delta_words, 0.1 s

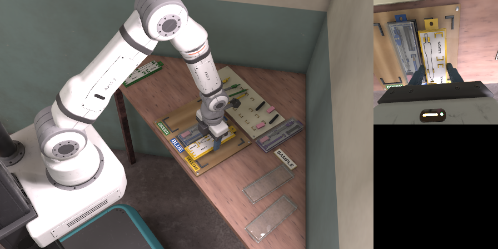R 78 1096 767, 0 100 0, 57 0 -82, 57. Base. Camera 1151, 0 80 61, 100 0 0

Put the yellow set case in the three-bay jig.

R right 20 down 9 near 1 tipaway 0 close 6 B500500500
